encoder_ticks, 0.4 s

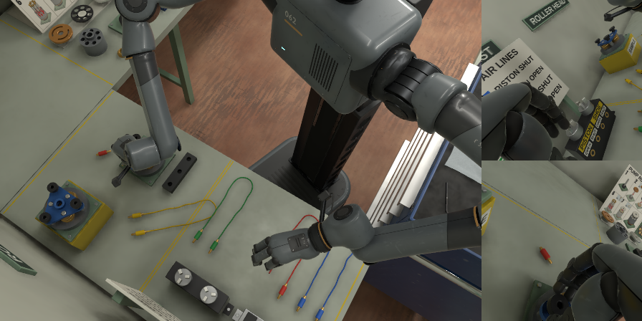R joints 79 43 -109 92 69 -84 159, 572 -217 948, 0 0 -100, 8 -100 0, 26, tips 16 25 123, 25 67 124, 6 68 125, -14 42 57. L joints -22 105 -22 127 -54 -17 134, 448 261 1070, 37 -9 -93, -84 39 -37, 36, tips 17 -21 124, 26 -73 125, 6 -73 125, -13 -40 67. Torso joints 815. Camera 597 357 2023, -24 -32 -92, -78 62 -1
2949,2536,805,3096,2835,1088,3853,26,16,25,123,25,67,124,6,68,125,-14,42,57,1802,3242,1803,3498,1433,1854,3567,36,17,-21,124,26,-73,125,6,-73,125,-13,-40,67,815

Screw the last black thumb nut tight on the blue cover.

2949,2534,804,3096,2832,1089,3851,35,17,21,123,25,71,124,6,72,125,-13,40,65,1790,3248,1816,3494,1418,1855,3588,35,17,-21,124,26,-73,125,6,-73,124,-13,-40,67,815
